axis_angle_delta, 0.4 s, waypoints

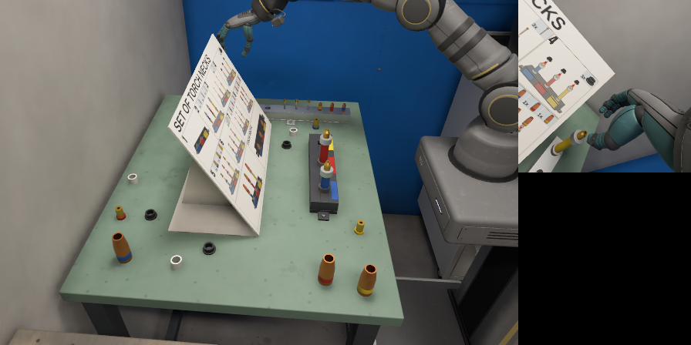R 656 -262 205, 19 -1 -98, 98 -3 19, 40, tips 13 13 104, 20 65 105, 6 66 105. Base. Camera 514 737 627, 6 -76 -64, -100 -7 0

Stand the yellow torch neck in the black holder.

position: 0.9 -0.8 -7.6; rotation: 0.08 -0.66 0.74 1.4; thumb: 0.0 0.0 0.0; middle: 0.0 0.0 0.0
base: 0.0 0.0 0.0
